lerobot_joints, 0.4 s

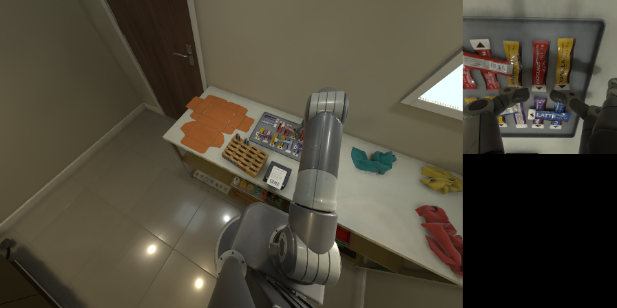R joints -14 64 -24 70 12 60 64, 737 3 836, 0 0 -100, -10 -99 0, 35, tips 0 -30 158, 30 124 157, 0 28 160, -30 125 157. Torso joints 807. Base. Camera 0 184 1659, 45 21 -87, 41 -91 0
{"j1.pos": -14.1, "j2.pos": 63.8, "j3.pos": -24.1, "j4.pos": 70.4, "j5.pos": 11.7, "j6.pos": 60.4, "j7.pos": 64.2, "grip.pos": 23, "thumb_x.pos": 0.0, "thumb_y.pos": -30.4, "thumb_z.pos": 158.1, "index_x.pos": 30.3, "index_y.pos": 124.2, "index_z.pos": 157.2, "middle_x.pos": 0.0, "middle_y.pos": 27.9, "middle_z.pos": 160.4, "ring_x.pos": -30.3, "ring_y.pos": 124.8, "ring_z.pos": 156.8, "t1.pos": 806.7, "forward.pos": 0.0, "left.pos": 0.0, "turn_left.pos": 0.0}

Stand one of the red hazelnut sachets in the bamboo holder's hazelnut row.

{"j1.pos": -13.8, "j2.pos": 65.0, "j3.pos": -23.7, "j4.pos": 70.2, "j5.pos": 12.8, "j6.pos": 58.7, "j7.pos": 64.8, "grip.pos": 23, "thumb_x.pos": 0.0, "thumb_y.pos": -30.3, "thumb_z.pos": 158.1, "index_x.pos": 30.3, "index_y.pos": 123.6, "index_z.pos": 157.6, "middle_x.pos": 0.0, "middle_y.pos": 28.0, "middle_z.pos": 160.3, "ring_x.pos": -30.3, "ring_y.pos": 124.8, "ring_z.pos": 156.8, "t1.pos": 806.7, "forward.pos": -0.1, "left.pos": 0.0, "turn_left.pos": 0.0}
